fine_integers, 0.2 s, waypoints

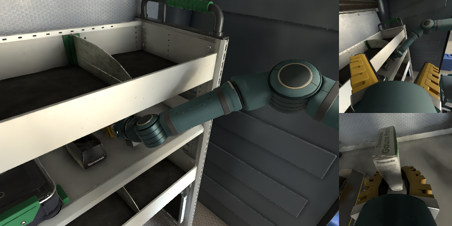R 825 28 844, 91 1 -41, 1 -100 0, 25. L 458 356 1139, 45 -89 -7, -82 -38 -42, 87. Camera 322 316 1261, 57 -62 -54, -71 -70 5
82546,2803,84436,-26309,-133,-17079,2520,45826,35619,113914,14512,-14021,17770,8695

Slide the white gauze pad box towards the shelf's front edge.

82546,2798,84579,-26309,-128,-17077,2152,45824,35628,113914,14514,-14018,17773,8713
